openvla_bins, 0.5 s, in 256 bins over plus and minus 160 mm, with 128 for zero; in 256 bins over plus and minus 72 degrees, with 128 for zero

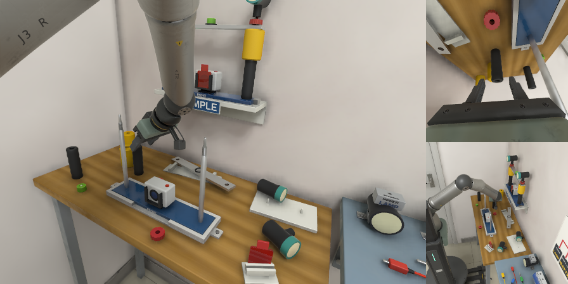R -218 6 670, -61 49 62, -56 28 -78, 54. Base. Camera 394, 7 -92 -38

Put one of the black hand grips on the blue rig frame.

119 139 138 128 128 128 125 128 128 128
